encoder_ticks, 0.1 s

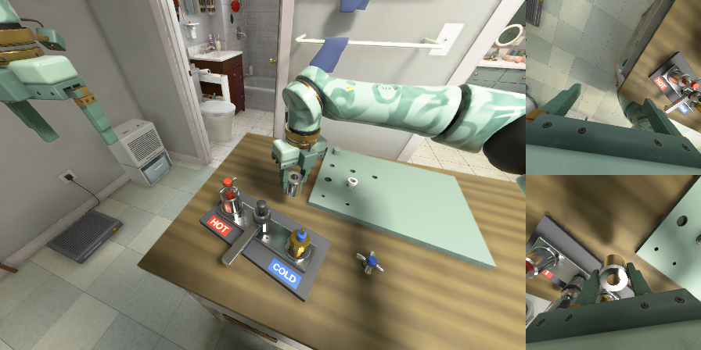R joints 111 18 -94 91 -116 108 11, 506 -45 121, 1 0 -100, 46 -89 0, 47. L joints 150 64 -115 103 164 -134 87, 436 369 273, 0 0 -100, 0 -100 0, 110. Torso joints 261. Base. Camera 181 7 441, 73 6 -69, 8 -100 0
3308,2255,980,3084,733,3274,2168,47,3758,2781,742,3214,3913,524,3033,110,261,0,0,2048

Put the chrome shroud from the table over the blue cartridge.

3357,2283,1002,3184,766,3313,2148,37,3759,2782,742,3215,3913,524,3033,110,261,0,0,2048
